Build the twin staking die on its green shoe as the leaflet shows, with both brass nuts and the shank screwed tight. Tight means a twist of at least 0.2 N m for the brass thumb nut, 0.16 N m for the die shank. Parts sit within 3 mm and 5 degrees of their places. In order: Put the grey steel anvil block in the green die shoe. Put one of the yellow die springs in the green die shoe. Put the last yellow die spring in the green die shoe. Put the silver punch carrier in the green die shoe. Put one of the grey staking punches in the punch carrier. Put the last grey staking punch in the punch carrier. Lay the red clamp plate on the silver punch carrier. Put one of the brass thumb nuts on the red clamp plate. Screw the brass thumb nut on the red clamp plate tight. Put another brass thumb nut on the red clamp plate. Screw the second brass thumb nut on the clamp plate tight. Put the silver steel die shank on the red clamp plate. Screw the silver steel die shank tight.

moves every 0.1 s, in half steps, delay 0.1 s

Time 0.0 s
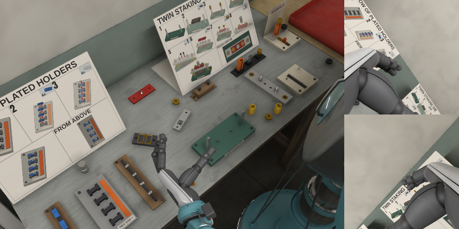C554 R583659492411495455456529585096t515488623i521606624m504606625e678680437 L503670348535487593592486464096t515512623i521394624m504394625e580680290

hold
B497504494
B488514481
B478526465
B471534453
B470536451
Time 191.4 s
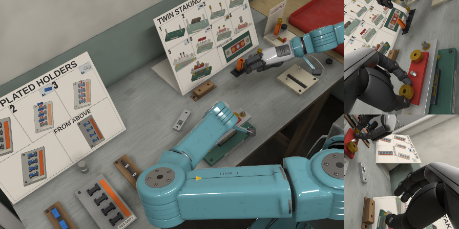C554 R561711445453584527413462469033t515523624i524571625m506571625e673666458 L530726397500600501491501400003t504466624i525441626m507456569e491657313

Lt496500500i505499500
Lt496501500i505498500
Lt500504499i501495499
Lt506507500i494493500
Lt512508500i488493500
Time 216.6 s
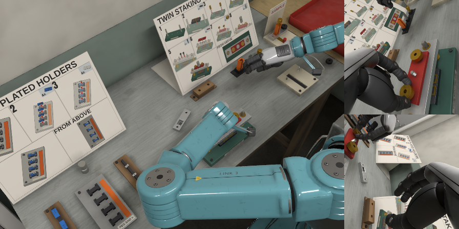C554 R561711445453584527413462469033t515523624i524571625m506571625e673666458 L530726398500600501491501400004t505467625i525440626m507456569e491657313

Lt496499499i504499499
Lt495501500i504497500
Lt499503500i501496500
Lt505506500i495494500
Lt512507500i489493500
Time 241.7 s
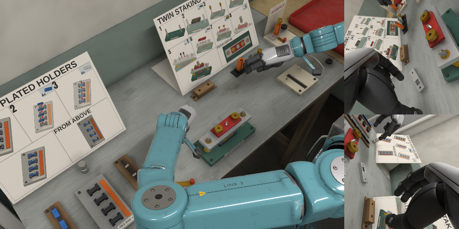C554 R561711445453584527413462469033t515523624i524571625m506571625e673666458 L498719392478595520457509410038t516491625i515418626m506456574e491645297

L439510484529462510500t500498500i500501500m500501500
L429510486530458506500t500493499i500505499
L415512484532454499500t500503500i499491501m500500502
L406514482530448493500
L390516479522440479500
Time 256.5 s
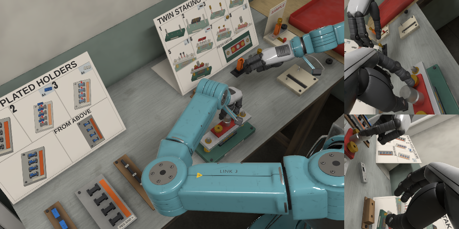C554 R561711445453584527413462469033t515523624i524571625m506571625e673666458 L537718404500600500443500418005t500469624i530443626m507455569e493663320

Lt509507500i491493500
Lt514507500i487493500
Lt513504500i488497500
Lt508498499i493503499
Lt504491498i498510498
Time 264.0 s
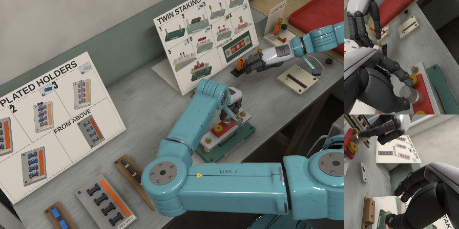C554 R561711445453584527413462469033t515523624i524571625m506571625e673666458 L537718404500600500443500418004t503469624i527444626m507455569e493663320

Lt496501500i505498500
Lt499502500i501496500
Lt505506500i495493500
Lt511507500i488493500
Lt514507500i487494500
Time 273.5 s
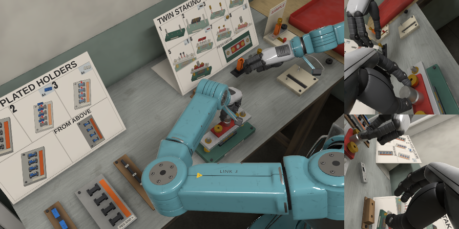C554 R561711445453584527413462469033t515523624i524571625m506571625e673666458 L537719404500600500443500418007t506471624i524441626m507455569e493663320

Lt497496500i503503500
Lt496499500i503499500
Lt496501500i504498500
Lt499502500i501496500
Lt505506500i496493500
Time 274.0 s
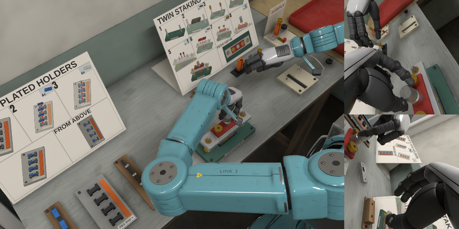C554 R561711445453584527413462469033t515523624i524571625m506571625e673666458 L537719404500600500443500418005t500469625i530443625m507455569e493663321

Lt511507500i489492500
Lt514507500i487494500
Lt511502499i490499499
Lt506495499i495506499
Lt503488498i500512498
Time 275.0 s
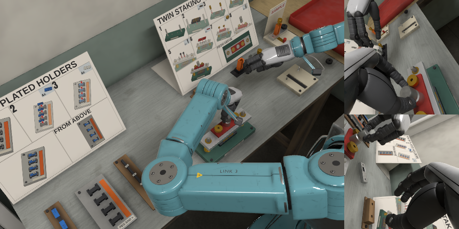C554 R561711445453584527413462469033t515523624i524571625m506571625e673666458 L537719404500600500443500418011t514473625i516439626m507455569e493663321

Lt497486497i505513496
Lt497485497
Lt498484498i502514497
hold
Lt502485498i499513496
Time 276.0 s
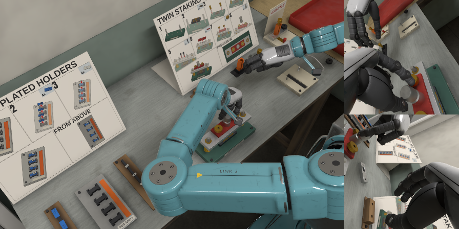C554 R561711445453584527413462469033t515523624i524571625m506571625e673666458 L537719404500600500443500418006t499470625i531442626m507455569e493663321

Lt514507500i487493500
Lt512504499i488497499
Lt508498499i493503499
Lt504491498i498509498
Lt502487498i501513498
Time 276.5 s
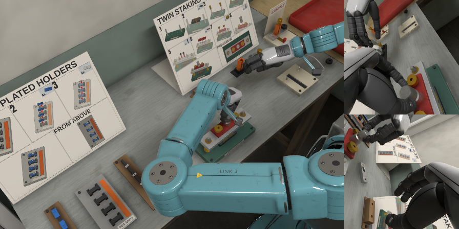C554 R561711445453584527413462469033t515523624i524571625m506571625e673666458 L537719404500600500443500418014t515475624i516437625m507455569e493663320

Lt499488498i502513497
Lt498489498
Lt497488497i503512496
Li504513496
Lt497487497i505513496
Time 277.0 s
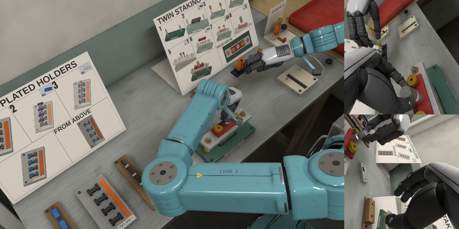C554 R561711445453584527413462469033t515523624i524571625m506571625e673666458 L537719404500600500443500418011t513473624i517439626m507455569e493663320

Lt497486498i504513496
Lt498485498i503514496
Lt499485498
Lt501485498i499513496
Lt497497500i502502500
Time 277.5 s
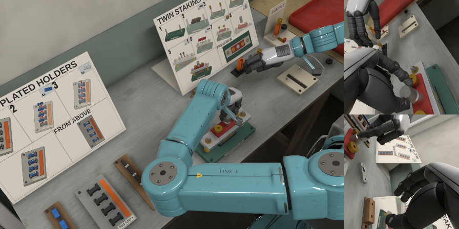C554 R561711445453584527413462469033t515523624i524571625m506571625e673666458 L537719404500600500443500418004t504469624i527443626m507455569e493663320

Lt496500500i504499500
Lt497502500i504497500
Lt500504500i500495500
Lt507507500i494493500
Lt512507500i488493500
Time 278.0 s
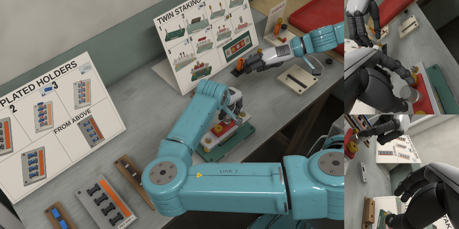C554 R561711445453584527413462469033t515523624i524571625m506571625e673666458 L537719404500600500443500418008t500471624i530440626m507455569e493663320

Lt514506500i487495500
Lt510500499i491500499
Lt505493499i496507499
Lt502487498i500513498
Lt498487498i501513498
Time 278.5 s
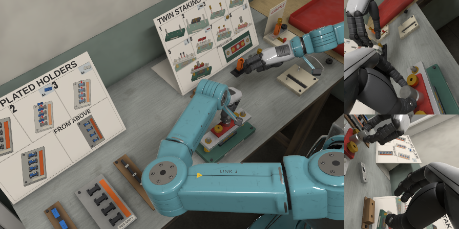C554 R561711445453584527413462469033t515523624i524571625m506571625e673666458 L537719404500600500443500418012t515474624i516437625m507455569e493663320

Li502512497
Li503512496
Lt498488497i504512496
Lt497487497i504513496
Lt497486497i504513496
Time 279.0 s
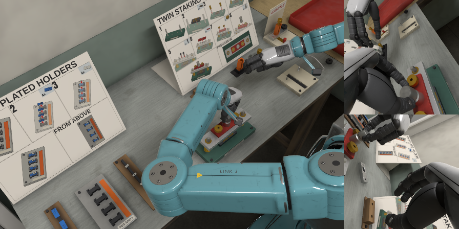C554 R561711445453584527413462469033t515523624i524571625m506571625e673666458 L537719404500600500443500418011t512473624i518439626m507455569e493663320

Lt497485498i503514496
Lt499485498i502514496
Lt500485498
Lt497496500i503503500
Lt496499500i503500500
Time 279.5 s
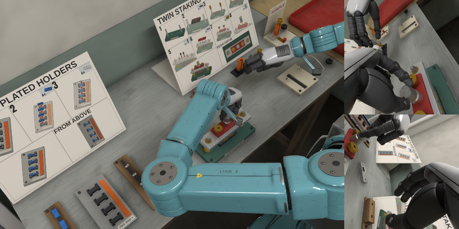C554 R561711445453584527413462469033t515523624i524571625m506571625e673666458 L537719404500600500443500418004t504469624i527443626m507455569e493663320

Lt495501500i504498500
Lt498502500i502497500
Lt504505500i497494500
Lt511507500i491493500
Lt514507500i486494500
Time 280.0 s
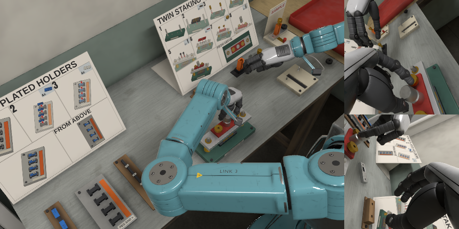C554 R561711445453584527413462469033t515523624i524571625m506571625e673666458 L537719404500600500443500418009t502472625i528439626m507455569e493663320

Lt511503499i489498499
Lt507496499i494504499
Lt503489498i499511498
Lt502487498i501513498
Lt499488498i502513497
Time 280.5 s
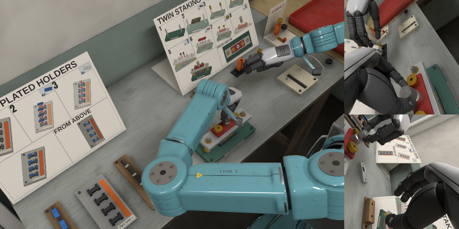C554 R561711445453584527413462469033t515523624i524571625m506571625e673666458 L537719404500600500443500418012t515473624i516438626m507455569e493663320

Lt498489498
Lt497488497i503512496
Lt497487497i504513496
Lt497486497i505513496
Lt497485497i504513496
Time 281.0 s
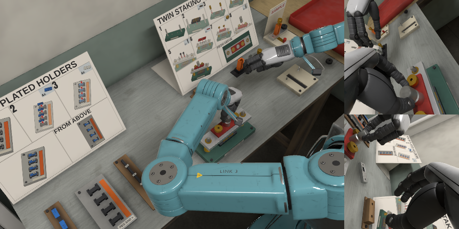C554 R561711445453584527413462469033t515523624i524571625m506571625e673666458 L537719404500600500443500418010t511473624i519439626m507455569e493663320

Lt498485498i502514496
Lt500485498
Li499513496
Lt497497500i503502500
Lt495500500i505499500
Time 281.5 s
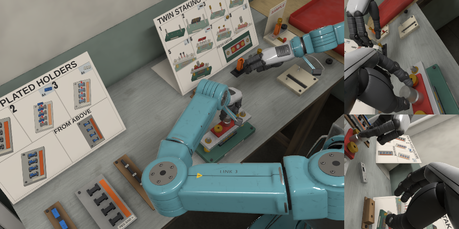C554 R561711445453584527413462469033t515523624i524571625m506571625e673666458 L537719404500600500443500418004t503469624i527444626m507455569e493663320

Lt496501500i504498500
Lt501504500i500495500
Lt508507500i493493500
Lt513508500i487493500
Lt513506500i487495500
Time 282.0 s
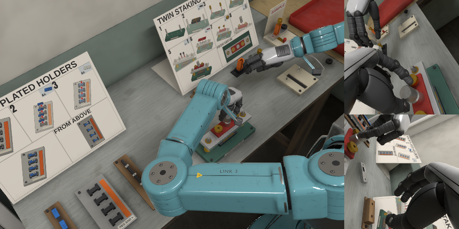C554 R561711445453584527413462469033t515523624i524571625m506571625e673666458 L537719404500600500443500418011t504473625i526438626m507455569e493663320

Lt509499499i492501499
Lt505492498i497508498
Lt502487497i500513497
Lt499488498i502513497
Lt498489498
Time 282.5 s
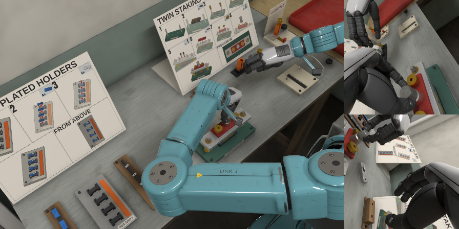C554 R561711445453584527413462469033t515523624i524571625m506571625e673666458 L537719404500600500443500418011t515473624i515438625m507455569e493663320

Lt498488498i503512497
Lt497488498i503512497
Lt497487497i504513496
L500502500t497486497i504513496
Lt497485498i503514496
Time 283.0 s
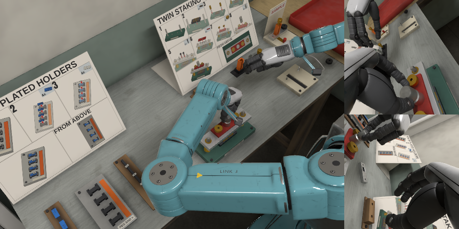C554 R561711445453584527413462469033t515523624i524571625m506571625e673666458 L537719404500600500443500418010t510472624i520439626m507455569e493663320

Lt499485498i502514496
Lt501485498
Lt497496500i503502500
Lt496499500i503499500
Lt496501500i504498500
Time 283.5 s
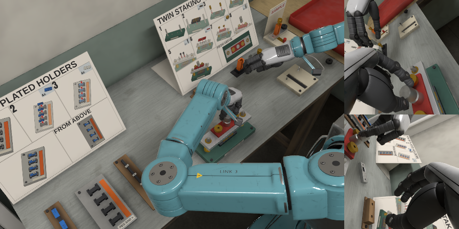C554 R561711445453584527413462469033t515523624i524571625m506571625e673666458 L537719404500600500443500418004t502469624i528444626m507455569e493663320

Lt499503500i501496500
Lt505506500i495493500
Lt512508500i489492500
Lt515506500i487494500
Lt511502500i490499500
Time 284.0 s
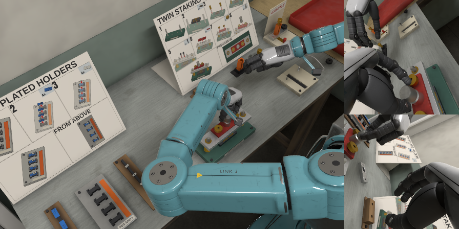C554 R561711445453584527413462469033t515523624i524571625m506571625e673666458 L537719404500600500443500418014t507475625i523436625m507455569e493663320

Lt506495499i496506499
Lt502488498i499512498
Lt501487497i501513497
Lt499488497i502512497
Lt498488498i503512497
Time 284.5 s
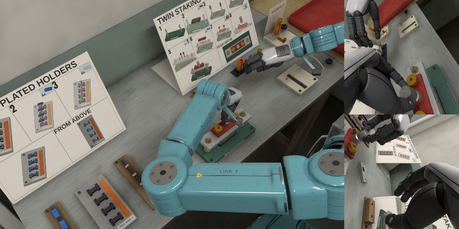C554 R561711445453584527413462469033t515523624i524571625m506571625e673666458 L538719404500600500443500418011t515473624i515438626m507455569e493663320

Lt497488497i504512496
Lt497487497i504513496
Lt497486497i504513496
Lt497485498i503513497
Li502514496
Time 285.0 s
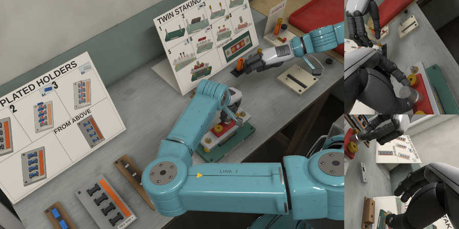C554 R561711445453584527413462469033t515523624i524571625m506571625e673666458 L537719404500600500443500418009t509472624i522440626m507455569e493663320

Lt500485498
Lt502485498i499513496
Lt497498500i503500500
Lt495501500i504498500
Lt497502500i503496500
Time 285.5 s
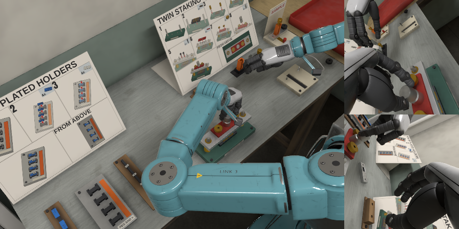C554 R561711445453584527413462469033t515523624i524571625m506571625e673666458 L537719404500600500443500418004t502469625i529444626m507455569e493663320

Lt502505500i498494500
Lt509507500i491492500
Lt514507500i487493500
Lt512504499i488497500
Lt508498499i493503499
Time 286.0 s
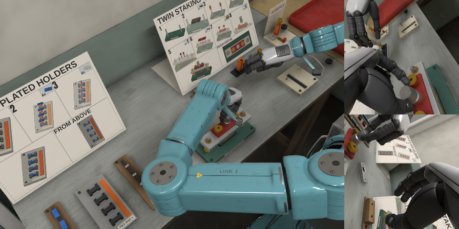C554 R561711445453584527413462469033t515523624i524571625m506571625e673666458 L537719404500600500443500418015t510476625i520435626m507455569e493663320

Lt504491498i498510498
Lt502487498i501513498
Lt499488498i502513497
Lt498488498
Li503512496
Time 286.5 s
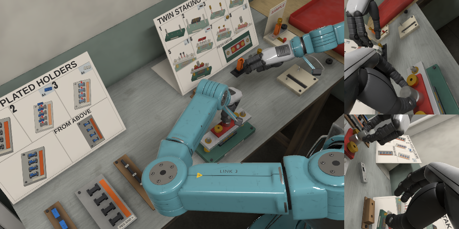C554 R561711445453584527413462469033t515523624i524571625m506571625e673666458 L538719404500600500443500418011t514473624i516438626m507455569e493663320

Lt497487497i504512496
Lt497486497i505513496
Lt497485497
Lt498485498i502513497
Lt500485498i501514496
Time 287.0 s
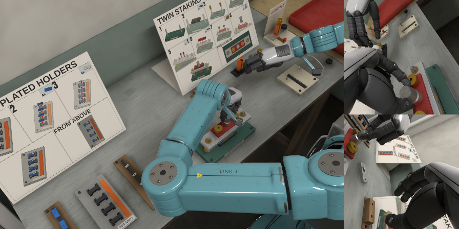C554 R561711445453584527413462469033t515523624i524571625m506571625e673666458 L537719404500600500443500418008t507471624i523440626m507455569e493663320

Lt501485498
Lt496497500i503502500
Lt496500500i504499500
Lt496501500i504497500
Lt500503500i500496500
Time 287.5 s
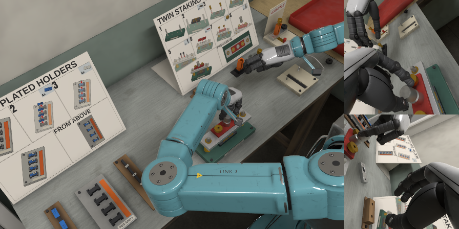C554 R561711445453584527413462469033t515523624i524571625m506571625e673666458 L537719404500600500443500418005t500469625i529443626m507455569e493663320

Lt506506500i494493500
Lt513507500i488493500
Lt514506500i487494500
Lt510501499i491500499
Lt505494499i496507499
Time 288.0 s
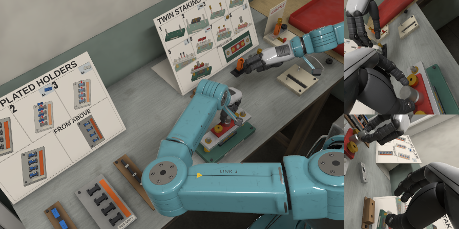C554 R561711445453584527413462469033t515523624i524571625m506571625e673666458 L537719404500600500443500418016t513476625i518435626m507455569e493663320

Lt502488498i500513498
Lt499487497i502513497
Lt498488498i502512497
Li503512496
Lt497488497i503512496
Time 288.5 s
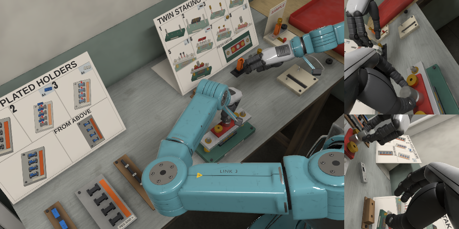C554 R561711445453584527413462469033t515523624i524571625m506571625e673666458 L538719404500600500443500418011t514473624i516438626m507455569e493663320

Lt497487497i504513496
Lt497486497i504513496
Lt498485498i504513497
Lt499485498i502514496
Lt499485498
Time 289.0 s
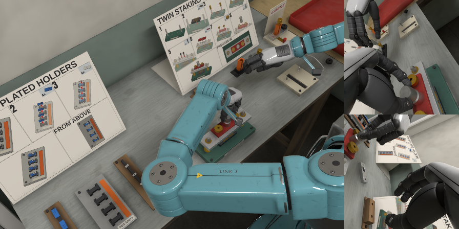C554 R561711445453584527413462469033t515523624i524571625m506571625e673666458 L537719404500600500443500418008t508471625i524441626m507455569e493663320

Lt495495499i503503499
Lt493497499i504500500
Lt492499499i505497500
Lt496501499i502496500
Lt503505500i496494500
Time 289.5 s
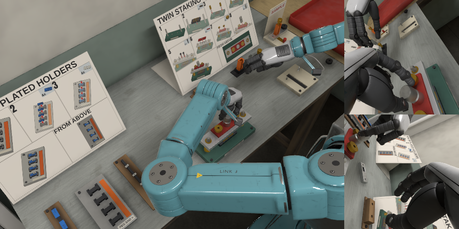C554 R561711445453584527413462469033t515523624i524571625m506571625e673666458 L537719404500600500443500418005t500469624i530443625m507455569e493663320

Lt511507500i490493500
Lt514507500i487493500
Lt512503500i490497500
Lt507496499i495504499
Lt503489498i498511498
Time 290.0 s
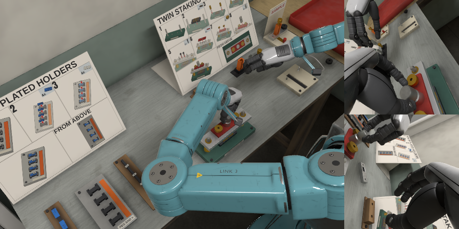C554 R561711445453584527413462469033t515523624i524571625m506571625e673666458 L537719404500600500443500418016t514476624i517435625m507455569e493663320

Lt501486498i500514498
Lt498488498i501512498
Li503512497
L498502501t498488497i504512496
Lt497487497i504513496
Lt496486497i504513496
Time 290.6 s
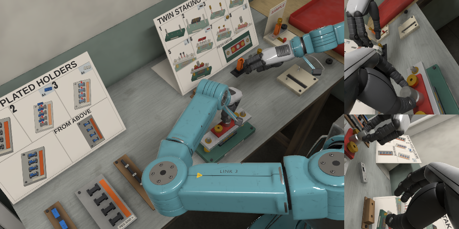C554 R561711445453584527413462469033t515523624i524571625m506571625e673666458 L538719404500600500443500418011t514473625i517439626m507455569e493663320

Lt495485497i504513496
Lt495485498i503514496
Lt496485498i501514496
hold
Lt499490499i500505499
